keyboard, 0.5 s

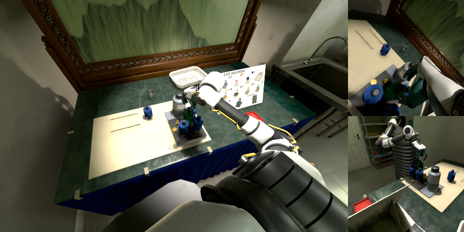R 82 489 496, 0 100 0, -56 0 83, 45, tips 15 17 124, 23 76 125, 6 77 125, -10 41 66, -21 39 59. Base. Head -32 49. Camera 745, 0 76 65, 100 0 0

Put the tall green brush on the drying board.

> d3 f1 s2
